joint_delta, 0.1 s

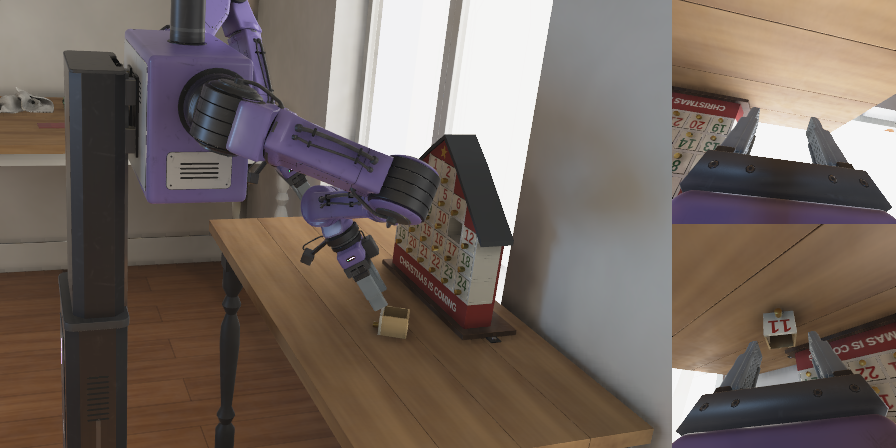R joints 75 34 65 122 -116 -107 158, 417 -123 853, 53 -22 -82, 38 92 0, 66. L joints 142 45 -4 142 -1 48 -65, 404 292 916, 58 0 -82, -1 100 0, 66. Torso joints 816. Base. Camera -223 -1455 1505, 35 88 -33, 94 -34 9

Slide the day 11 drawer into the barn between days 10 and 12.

R484476523482563433587500 L502499500501501500500500 B500500500
